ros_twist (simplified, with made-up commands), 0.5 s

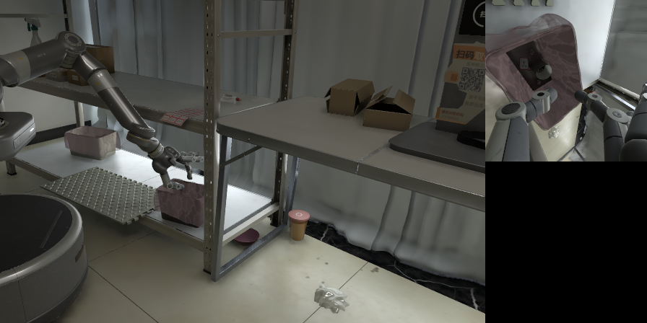R 649 266 297, 56 26 -79, 63 49 60, 30, tips 0 -28 176, 30 124 157, 0 25 178, -30 119 162. Camera 614 -1237 957, 17 92 -36, 99 -16 3

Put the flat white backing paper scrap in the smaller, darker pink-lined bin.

twist: {linear: {x: -0.084, y: -0.063, z: 0.113}, angular: {x: 0.00, y: 0.00, z: 0.00}}
gripper: {position: 0.040}
thumb: {thumb_x: 0.000, thumb_y: -0.009, thumb_z: 0.000}
index: {index_x: 0.000, index_y: 0.000, index_z: 0.000}
middle: {middle_x: 0.000, middle_y: 0.007, middle_z: -0.001}
ring: {ring_x: 0.000, ring_y: 0.000, ring_z: 0.000}
